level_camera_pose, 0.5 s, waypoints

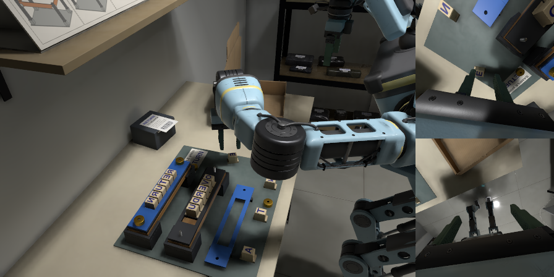R 385 419 1028, 0 100 0, 50 0 87, 110. L 41 603 806, -1 100 0, -100 -1 -6, 40. Base. Camera 694, -3 58 81, 100 4 0
R596605507500600500550500587110 L510651452499600500400499494040 B500500500

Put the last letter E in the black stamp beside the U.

L513659457499600500401499489040
